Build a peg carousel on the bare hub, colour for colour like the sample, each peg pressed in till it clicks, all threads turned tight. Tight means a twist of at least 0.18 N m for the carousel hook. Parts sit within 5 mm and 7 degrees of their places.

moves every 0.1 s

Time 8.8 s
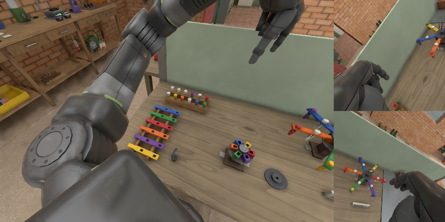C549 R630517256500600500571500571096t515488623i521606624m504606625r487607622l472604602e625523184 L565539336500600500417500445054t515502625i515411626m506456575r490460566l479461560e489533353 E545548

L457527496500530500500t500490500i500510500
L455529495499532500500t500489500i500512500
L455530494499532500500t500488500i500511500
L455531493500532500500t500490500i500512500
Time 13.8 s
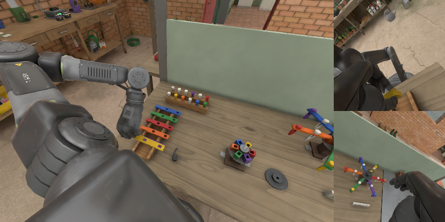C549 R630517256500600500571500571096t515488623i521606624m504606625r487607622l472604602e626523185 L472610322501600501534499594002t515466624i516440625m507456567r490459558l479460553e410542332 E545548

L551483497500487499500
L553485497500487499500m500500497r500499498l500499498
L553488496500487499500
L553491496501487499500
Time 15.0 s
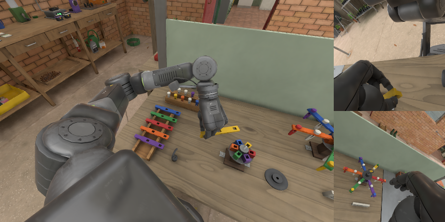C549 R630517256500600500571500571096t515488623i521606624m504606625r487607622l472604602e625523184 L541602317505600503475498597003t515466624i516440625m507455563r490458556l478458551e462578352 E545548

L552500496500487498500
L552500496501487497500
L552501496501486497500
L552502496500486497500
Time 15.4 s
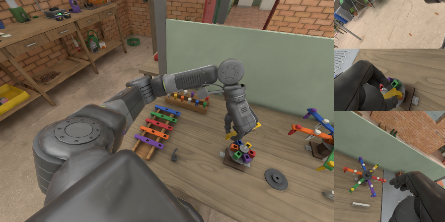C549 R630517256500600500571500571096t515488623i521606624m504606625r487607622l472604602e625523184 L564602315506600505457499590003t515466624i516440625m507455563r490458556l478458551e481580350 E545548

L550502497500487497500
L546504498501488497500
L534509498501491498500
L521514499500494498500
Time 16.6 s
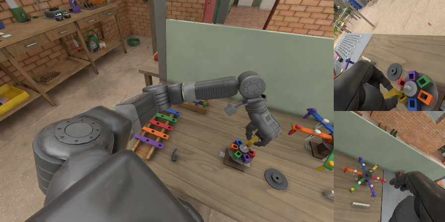C549 R630517256500600500571500571096t515488623i521606624m504606625r487607622l472604602e625523184 L584611314508599506442500582003t515466624i516440625m507455563r490458556l478458551e495584345 E545548

L498498500
L497498500
hold
hold
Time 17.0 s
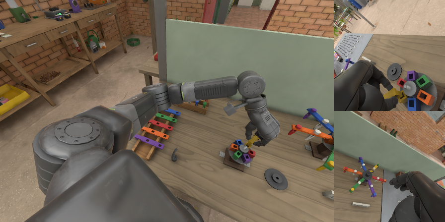C549 R630517256500600500571500571096t515488623i521606624m504606625r487607622l472604602e625523184 L583610314509599506442500582003t515466624i516440625m507455563r490458556l478458551e495584345 E545548

Lt503481493r500499500
L499499500500499500500
L499499500501498498500
L499500500501497496500
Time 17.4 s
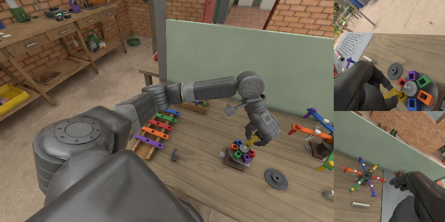C549 R630517256500600500571500571096t515488623i521606624m504606625r487607622l472604602e625523184 L583610314510599507441501580003t515466624i516440625m507455563r490457556l478458551e494584345 E545548

L498503500
L498507500e496501501
L499510500
L499511501
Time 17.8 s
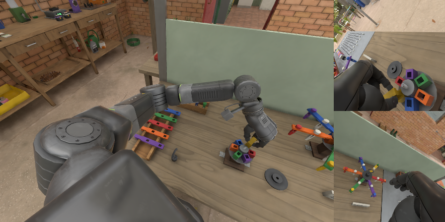C549 R630517256500600500571500571096t515488623i521606624m504606625r487607622l472604602e625523184 L583614314511599507440501580003t515466624i516440625m507455563r490457556l478458551e492585345 E545548

L499511500
L498510500
L498506500
hold
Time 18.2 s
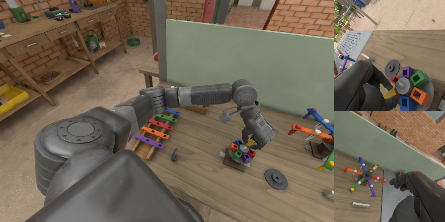C549 R630517256500600500571500571096t515488623i521606624m504606625r487607622l472604602e625523184 L583617315512599507440502580003t515466624i516440625m507455563r490457556l478458551e492587345 E545548

hold
hold
L499500500t502486495i503514495
L499499500t501495499i501505499
Lt500501500i500499500
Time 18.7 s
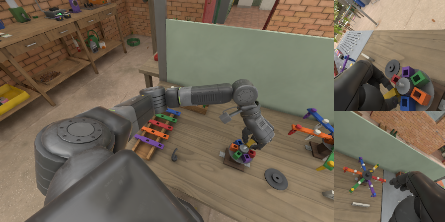C549 R630517256500600500571500571096t515488623i521606624m504606625r487607622l472604602e625523184 L583617315512599507440502580004t515466624i516440626m507455563r490457556l478458551e492587345 E545548

L499498500t500501500i499499500
L499491500t500502500i499498500
L497481500t500502500i499498500
L492470501500501500500t500505500i500495500m500500502r500501501l500501501
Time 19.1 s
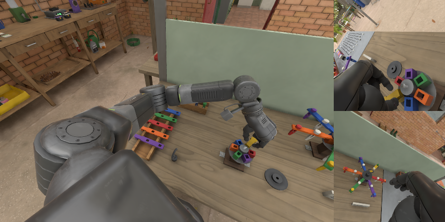C549 R630517256500600500571500571096t515488623i521606624m504606625r487607622l472604602e625523184 L583612315511599507440501580008t515469624i515437626m507455563r490457556l478458551e492585345 E545548

L483466502500504500500m500499504r500500503l500500503
L468477505500509501500m500501504r500501504l500501504
L453491509500512502500t500502500m500502507r500501503l501502506
L446499510500514503500m499501504r500503504l501502504
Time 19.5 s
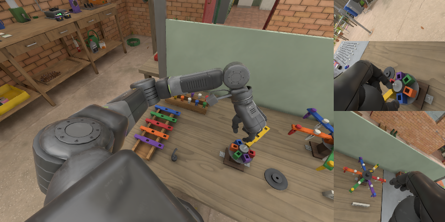C549 R630517256500600500571500571096t515488623i521606624m504606625r487607622l472604602e625523184 L568604317511599506451500587014t515473624i515433626m507456569r490458560l478460557e484581349 E545548

L445501510500514503500m499499504r500502504
L445503510500514503500m500500502r500502503l500500502
L446504509500515503500m500500502r500500502
L446506509500515503500m500500502r500500502
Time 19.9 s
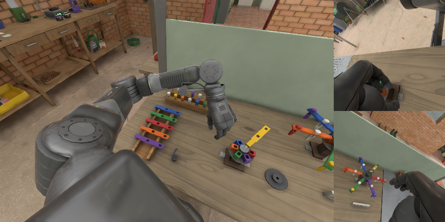C549 R630517256500600500571500571096t515488623i521606624m504606625r487607622l472604602e625523184 L545606321508600504471498596014t515474624i515433626m506456572r490460564l478460559e467580351 E545548

L446508509500514503500m500500502l501501501
L446509509500514503500r500499501e457488498
L447508509500515503500
L446508510500515503500
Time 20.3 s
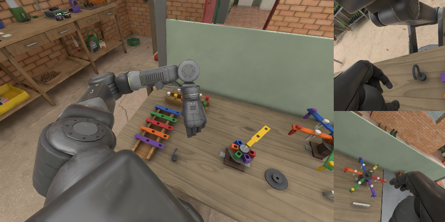C549 R630517256500600500571500571096t515488623i521606624m504606625r487607622l472604602e625523184 L522609325506600503492497600014t515474624i515433626m506456574r490460566l479461560e449576350 E545548

L447508510500514502500
L447509509500514502500
L448509509499514503500
L448510509499514503500
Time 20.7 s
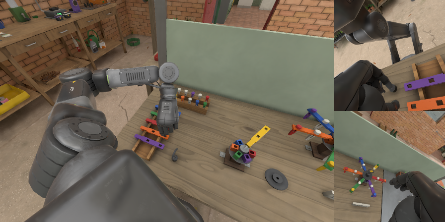C549 R630517256500600500571500571096t515488623i521606624m504606625r487607622l472604602e625523184 L499613329504600502513498599014t515474624i515433626m506456574r490460566l479461560e431568345 E545548

L449511509500514502500
L449511509500514502500
L450512509499514502500
L455515508499513502500
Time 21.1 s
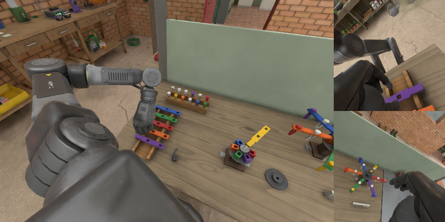C549 R630517256500600500571500571096t515488623i521606624m504606625r487607622l472604602e626523184 L477619333501600500533499594014t515474624i515433626m506456574r490460566l479461560e418556339 E545548

L463518507500510502500
L477519504500506501500
L490518502500503501500
L498511500
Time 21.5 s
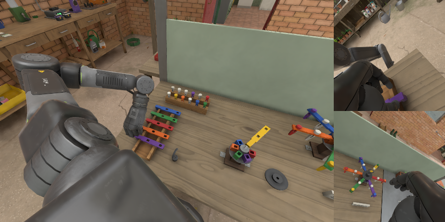C549 R630517256500600500571500571096t515488623i521606624m504606625r487607622l472604602e626523184 L468627335500600500541500591014t515474624i515433626m506456574r490460566l479461560e415551336 E545548

hold
hold
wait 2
L501499500
L503499500
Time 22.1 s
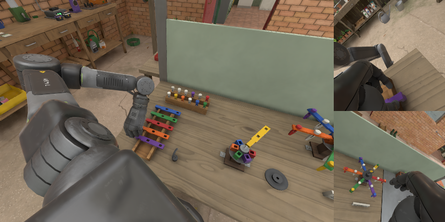C549 R630517256500600500571500571096t515488623i521606624m504606625r487607622l472604602e626523184 L469627335500600500541500591014t515474624i515433626m506456574r490460566l479461560e415552336 E545548

hold
hold
hold
L500507499
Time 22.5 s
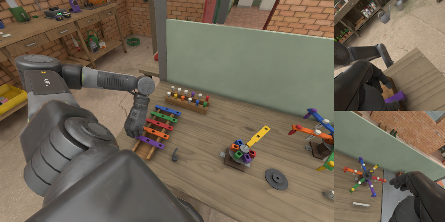C549 R630517256500600500571500571096t515488623i521606624m504606625r487607622l472604602e626523184 L469627335500600500541500591014t515474624i515433626m506456574r490460566l479461560e415552336 E545548

L500514500
L501516500
L501513500t500497500i500503500
L500508500t500495500i500506500
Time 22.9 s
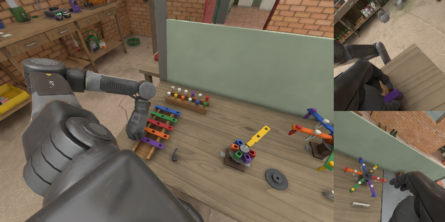C549 R630517256500600500571500571096t515488623i521606624m504606625r487607622l472604602e626523184 L469634335500600500541500591013t515473624i515433626m506456574r490460566l479461560e416555337 E545548

L500504500i500506500
Lt500496500i500506500
Lt500496500i501506500
Lt500496500i501506500
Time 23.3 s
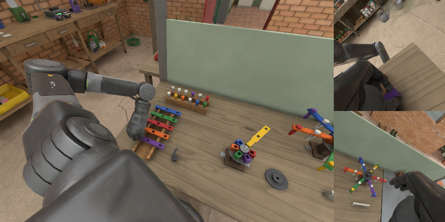C549 R630517256500600500571500571096t515488623i521606624m504606625r487607622l472604602e626523184 L469635335500600500541500591005t515469625i516440626m506456574r490460566l479461560e417556337 E545548

Lt500494498i501508497l500500499
Lt501486495i502514494m500500497r500500497l500500497
L501498499t502480492i503519491l501500497
L501490499m500500497r500500497
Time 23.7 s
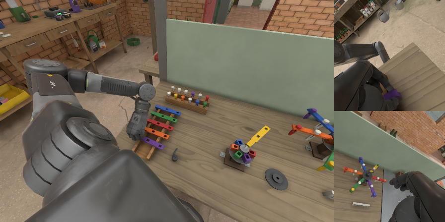C549 R630517256500600500571500571096t515488623i521606624m504606625r487607622l472604602e626523184 L469635335500600500541500591003t515468624i516442625m506456572r490460563l479461557e417556337 E545548

L500480500t502480493i503519492m500500497r500500497l501499497
L500467500m500500497
L501459499m500500497r500500497l500500498
L506456498500501500500m500500497r500499497l500500498
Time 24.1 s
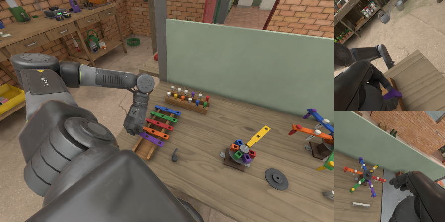C549 R630517256500600500571500571096t515488623i521606624m504606625r487607622l472604602e626523184 L469622335500600500541500591003t515467624i516442625m506456568r490460560l479460555e414550336 E545548

L513458496499503500500
L528467492499508500500m500500497r500499498l500499498
L542477488498512500500e537544525
L548484487498513500500m500500497r500499498e550545528
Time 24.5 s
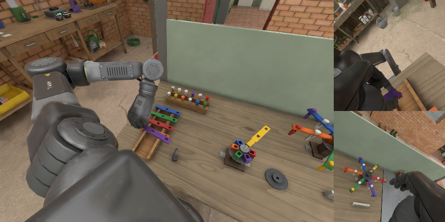C549 R630517256500600500571500571096t515488623i521606624m504606625r487607622l472604602e626523185 L480608331501600499550501587003t515467624i516442625m507456565r490459558l479460552e422558341 E545548

L549486486498513500500e555528528
L549489485498513500500t503480493m500499498r499499499l500499499e558510526
L551491484499513499500e563502523
L553494483499514499500e566501518
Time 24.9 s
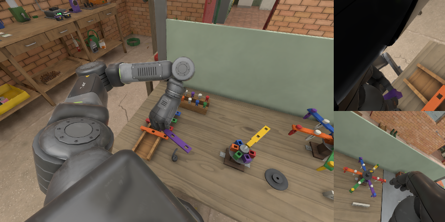C549 R630517256500600500571500571096t515488623i521606624m504606625r487607622l472604602e625523184 L501603325500600496566503575004t515467624i516442625m507455562r490458556l478459551e447566352 E545548

L553497484498515499500e567500512
L553498484498515498500e565492507
L553499483498514498500e564484502
L552499483498514498500e562476498
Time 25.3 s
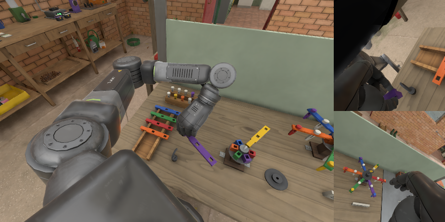C549 R630517256500600500571500571096t515488623i521606624m504606625r487607622l472604602e625524184 L524602318500600494581504558004t515467624i516442625m507455562r490458556l478459551e476563356 E545548

L552499483499515498500e563472492
L552499483499515498500e562471486
L552499483498514498500e559469480
L551499484498514498500e554469475
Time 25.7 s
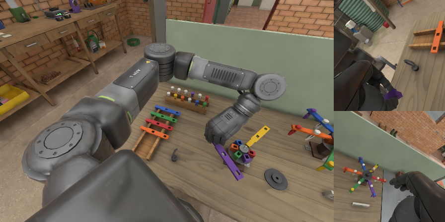C549 R630517256500600500571500571096t515488623i521606624m504606625r487607622l472604602e625524184 L547603311500600491592504539004t515467624i516442625m507455562r490458556l478459551e502551350 E545548

L552500484499515497500e555472468
L550501484499515497500e551482464
L549501485498514497500e547495462
L539505488498511498500
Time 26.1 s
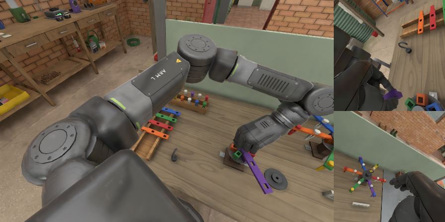C549 R630517256500600500571500571096t515488623i521606624m504606625r487607622l472604602e625523185 L570603304500599489598502518004t515467624i516442625m507455562r490458556l478459551e524543335 E545548

L526512491499508498500
L514515496
L505516499500502499500e505518494
L500512500e502517498
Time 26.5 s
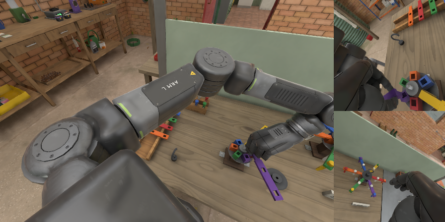C549 R629517256500600500571500571096t515488623i521606624m504606625r487607622l472604602e624523185 L578609302501599488599501511004t515467624i516442625m507455562r490458556l478459551e531548328 E545548

hold
hold
hold
hold
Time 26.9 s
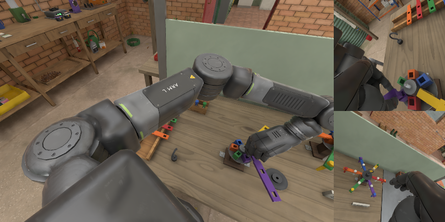C549 R629517256500600500571500571096t515488623i521606624m504606625r487607622l472604602e625523185 L578611302501599488599500510004t515467624i516442625m507455562r490458556l478459551e531550328 E545548

hold
L498499500
L496499501
hold
hold
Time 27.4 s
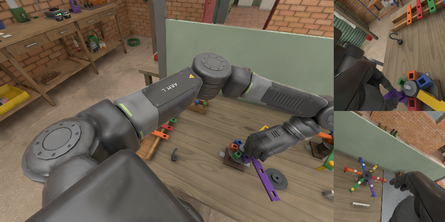C549 R629517256500600500571500571096t515488623i521606624m504606625r487607622l472604602e625523185 L577611302501599488599500510004t515467624i516442625m507455562r490458556l478459551e531550329 E545548

hold
L498499499500499499500
L497500499501497499500
L497503500
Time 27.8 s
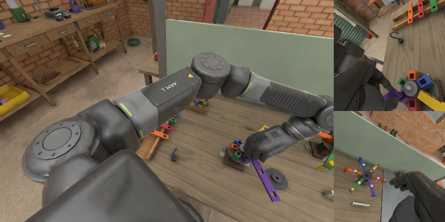C549 R629517256500600500571500571096t515488623i521606624m504606625r487607622l472604602e625523185 L577611302502599489599499513004t515467624i516442625m507455562r490458556l478459551e530550329 E545548

L497507500
L498510500
L499511500
L499511500500500499500
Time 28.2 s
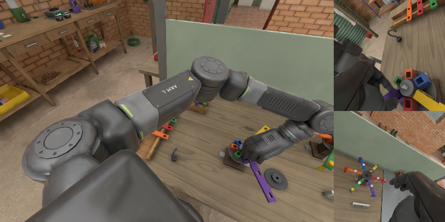C549 R629517256500600500571500571096t515488623i521606624m504606625r487607622l472604602e625523185 L577616302502599489599499513004t515467624i516442625m507455562r490458556l478459551e530553329 E545548

L499509500
L498505500
hold
hold
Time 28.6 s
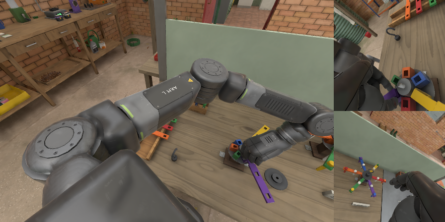C549 R629517256500600500571500571096t515488623i521606624m504606625r487607622l472604602e625523185 L577617302503599489599499513004t515467624i516442625m507455562r490458556l478459551e530554329 E545548

L499501500
Lt502485495i502514495
L498500500t501495499i501505499
Lt500501500i500499500
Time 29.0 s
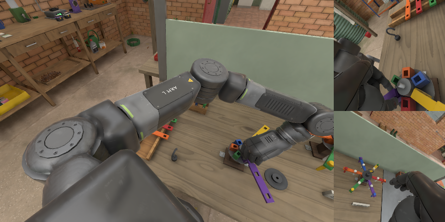C549 R630517256500600500571500571096t515488623i521606624m504606625r487607622l472604602e625523185 L577617302503599489599499513005t515468624i516441626m507455562r490458556l478459551e530554329 E545548

L499500500t500501500
L499498500t500502500i500498500
L498490500t500502500i499498500
L496480500t500505500i499493500m500500502r500501501l500501501
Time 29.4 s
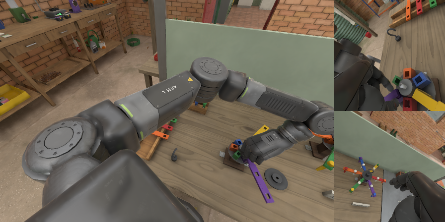C549 R629517256500600500571500571096t515488623i521606624m504606625r487607622l472604602e625523185 L577615302503599489599499513009t515471624i515439625m507455562r490458556l478459551e530554329 E545548

L488472504500497500500m500503504r500501504l500501504e491484511
L477470509500494501500t500502500m500503506l500501503e480480520
L463480516501490502500m500500505r500501507l501501506e468486529
L452494521501487502500m500500504l501501504e458489534
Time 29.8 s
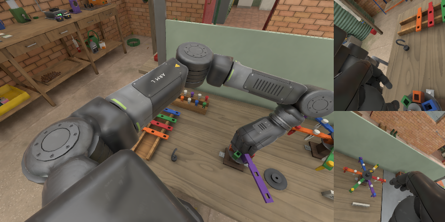C549 R629517256500600500571500571096t515488623i521606624m504606625r487607622l472604602e625523185 L565606307502600491597500524014t515474624i515433626m507457569r490460563l478461557e521547338 E545548

L448501523501485502500r500501505l501501504e452487533
L447502523501485502500m499500502r500500502e448490530
L447503522501486502500m499500502e446496526
L447506521501485502500m500500502e445503522
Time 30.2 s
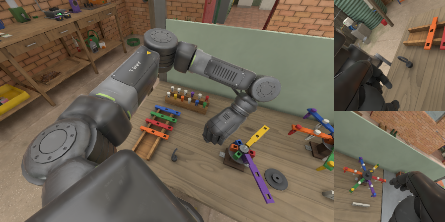C549 R630517256500600500571500571096t515488623i521606624m504606625r487607622l472604602e625524184 L543607316502600493590501545014t515474624i515432626m506457571r490460566l479461559e499543351 E545548

L448506522501485502500m500500502e444502517
L448508522501486502500m500500502e441503513
L448507523501486501500e440503508
L448508522501486502500m500499502e440505503
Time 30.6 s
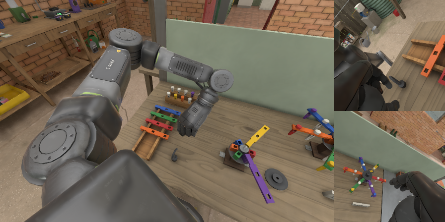C549 R630517256500600500571500571096t515488623i521606624m504606625r487607622l472604602e625524184 L521611326502600495578502563014t515474624i515432626m506457573r490460566l479461560e474545357 E545548

L448507521501485502500e440504498
L448508521502485501500e439505493
L449509521502486501500e442505489
L449509522501486501500e444504484
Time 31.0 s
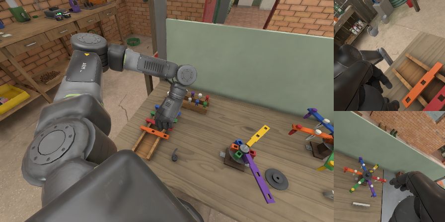C549 R630516256500600500571500571096t515488623i521606624m504606625r487607622l472604602e625523184 L499614335501600497562501578014t515474624i515432626m506457574r490460566l479461560e447545354 E545548

L449511522501486501500
L450512521502486501500
L455516518502487502500
L462517516501489501500
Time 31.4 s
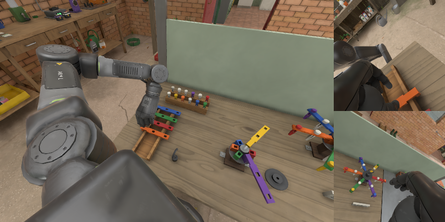C549 R630517256500600500571500571096t515488623i521606624m504606625r487607622l472604602e626523184 L479621344500600499545501589014t515474624i515432626m506457574r490460566l479461560e427549345 E545548

L476519511501494501500
L490519505501497501500
L499512501
hold
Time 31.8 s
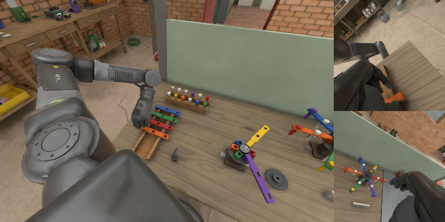C549 R630517256500600500571500571096t515488623i521606624m504606625r487607622l472604602e625523184 L474628346500600500541500591014t515474624i515432626m506457574r490460566l479461560e423551342 E545548

hold
hold
hold
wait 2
L502499499
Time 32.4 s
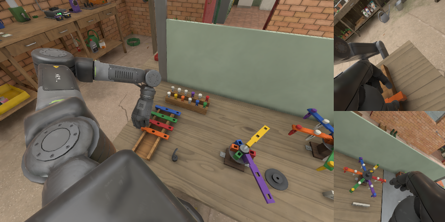C549 R630517256500600500571500571096t515488623i521606624m504606625r487607622l472604602e626523184 L474627346500600500541500591014t515474624i515432626m506457574r490460566l479461560e423551342 E545548

hold
hold
hold
L500506500
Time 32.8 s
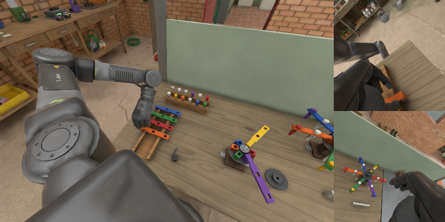C549 R630517256500600500571500571096t515488623i521606624m504606625r487607622l472604602e626523184 L475628346500600500541500591014t515474624i515432626m506457574r490460566l479461560e423551343 E545548

L500513500
L500516500
L500514500t500498500i500504500
L500509500t500496500i500506500
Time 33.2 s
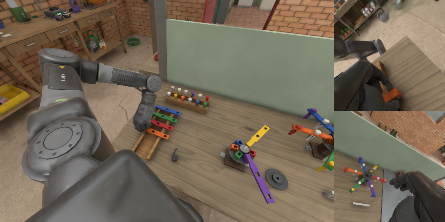C549 R630517256500600500571500571096t515488623i521606624m504606625r487607622l472604602e625523184 L474634347500600500541500591012t515473624i515434626m506457574r490460566l479461560e425552344 E545548

L500504499t500496500i500506500
Lt500496500i501506500
Lt500496500i501506500
Li501506500
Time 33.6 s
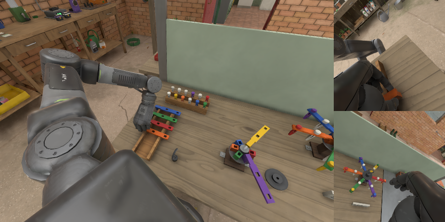C549 R630517256500600500571500571096t515488623i521606624m504606625r487607622l472604602e626523184 L474635346500600500541500591005t515469624i516441626m506456574r490460566l479461560e425552344 E545548

Lt500497499i500505498
Lt501489496i502512495m500500497r500500498l500499498
L501498500t502481493i503518492r500500497l501500497
L501490500t502480493m500500497r500500497l501499497
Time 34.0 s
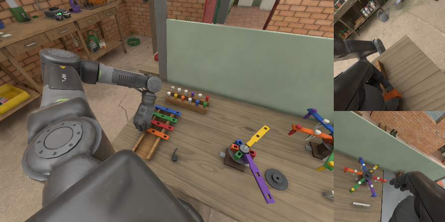C549 R630517256500600500571500571096t515488623i521606624m504606625r487607622l472604602e625523184 L475634346500600500541500591004t515468624i516443625m506456572r490460563l479461557e425552344 E545548

L501480499i503518493m500500497r500500497l501499497
L502469498500498500500m500500497r500500497
L507462497500493500500m500500497r500500497l500500498
L520467493500481501500m500500497r500499497l500500498
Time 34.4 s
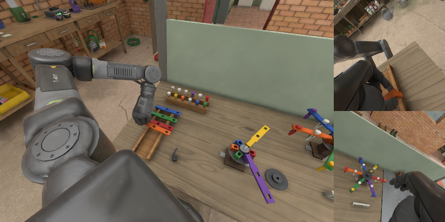C549 R630517256500600500571500571096t515488623i521606624m504606625r487607622l472604602e626523184 L477621346500600500533500594003t515468624i516442625m506456568r490460560l479460554e422551342 E545548

L533476488501469501500
L540483486501463501500m500500497r500499497l500499498
L543485485501460501500
L543488484501460500500m500500497r500499498l500499498
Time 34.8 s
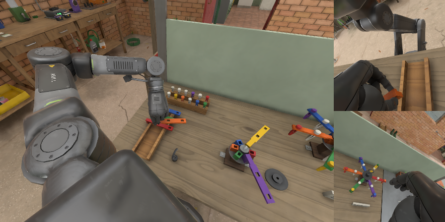C549 R630517256500600500571500571096t515488623i521606624m504606625r487607622l472604602e625523184 L494614340497600501479498598004t515468624i516442625m507456565r490459557l478459552e423550342 E545548

L543489484501460500500
L543491484502459500500
L543492485502459500500m500499499r500499499e503496503
L542493485502461500500e507495505
